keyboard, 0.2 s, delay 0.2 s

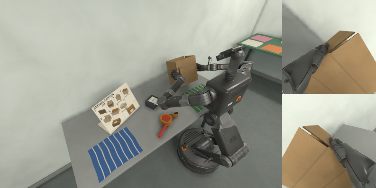R 497 851 1318, -98 19 1, 8 37 93, 30, tips 56 104 74, 27 144 97, 4 154 102, -18 145 97, -40 123 85. L 361 853 1255, 62 20 76, 76 -37 -53, 29, tips 55 -104 74, 26 -144 97, 4 -154 101, -18 -145 98, -40 -123 85. Base. Camera 1876, -5 67 74, 100 8 0

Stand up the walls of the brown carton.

R> x1 middle 0 2 -1 little 0 1 -1 L> x1 middle -1 1 1
